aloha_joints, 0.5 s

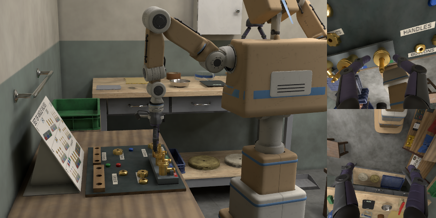R joints 155 -13 -146 64 -63 85 63, 393 -114 452, 0 0 -100, 0 100 0, 126, tips 0 -74 146, 0 74 147. L joints 10 129 -92 136 -7 -8 -110, 27 520 83, 0 0 -100, 94 -35 0, 53, tips 0 36 146, 0 -34 146. Torso joints 517. Base. Camera -1484 967 609, 93 -29 -23, -30 -95 1
[0.170, 2.246, -1.599, 2.378, -0.130, -0.135, -1.928, 0.42, 0.000, 0.036, 0.146, 0.000, -0.034, 0.146, 2.714, -0.226, -2.551, 1.118, -1.092, 1.489, 1.105, 1.00, 0.000, -0.074, 0.146, 0.000, 0.074, 0.147, 0.517, 0.000, 0.000, 0.000]

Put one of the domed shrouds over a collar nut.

[0.180, 2.509, -1.627, 2.405, -0.131, 0.095, -1.847, 0.31, 0.000, 0.031, 0.146, 0.000, -0.030, 0.147, 2.714, -0.226, -2.550, 1.119, -1.093, 1.489, 1.105, 1.00, 0.000, -0.074, 0.146, 0.000, 0.074, 0.147, 0.517, 0.000, 0.000, 0.000]
